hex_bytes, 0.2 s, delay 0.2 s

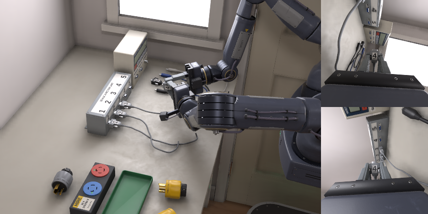R 58 951 1395, -95 14 -26, 17 98 -9, 31. L 65 947 1370, -36 14 92, -16 -98 8, 28. Camera 1058, 2 60 80, 100 -3 0

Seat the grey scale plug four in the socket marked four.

8008008008008008009A0800800800800800800D8D
